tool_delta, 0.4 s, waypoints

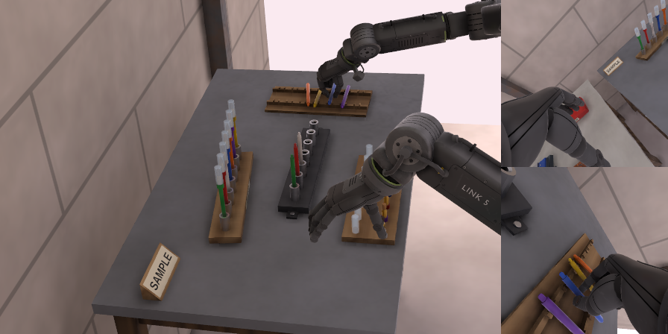R 116 1094 1932, 7 97 25, -97 0 25, 0, tips 13 30 104, 13 47 105, 5 36 60, -8 34 53, -18 33 48. L 80 812 1007, 0 100 0, 97 0 -22, 81, tips 13 10 103, 18 -89 104, 3 -90 105, -11 -90 102, -24 -88 86. Base. Camera 1929, -5 56 83, 100 9 0

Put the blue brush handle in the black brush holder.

R519500440496527507500t501507498i501493498m500500497r500500498l501501497 L500500500500500500500 B500500500
